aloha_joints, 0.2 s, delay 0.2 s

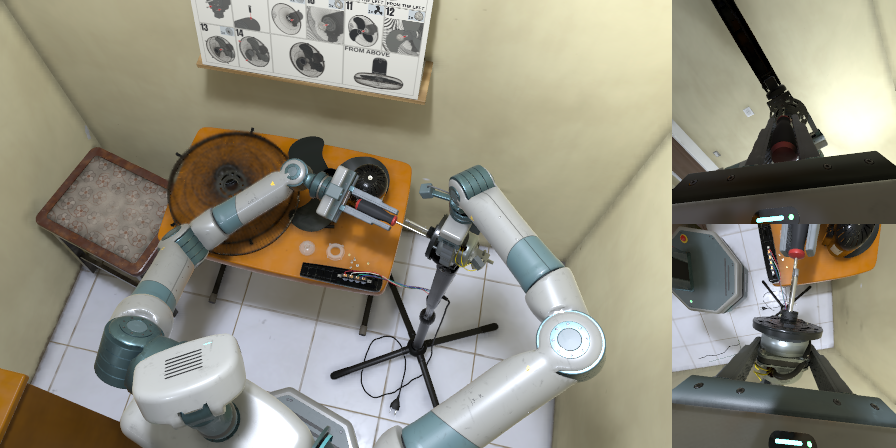R joints 113 32 -110 93 -72 83 -32, 640 -181 984, 0 -2 -100, 100 -2 0, 81. L joints 42 26 -38 88 -56 56 -91, 641 -17 953, 1 -100 3, 93 1 36, 30. Torso joints 627. Base. Camera 37 -263 2259, 36 24 -90, 50 -87 -3
[0.737, 0.454, -0.667, 1.543, -0.973, 0.982, -1.583, 0.23, 1.973, 0.555, -1.918, 1.625, -1.250, 1.448, -0.564, 0.64, 0.627, 0.000, 0.000, 0.000]

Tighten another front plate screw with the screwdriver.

[0.697, 0.400, -0.577, 1.547, -1.065, 1.035, -2.076, 0.16, 1.972, 0.556, -1.917, 1.626, -1.251, 1.445, -0.564, 0.56, 0.627, 0.000, 0.000, 0.000]
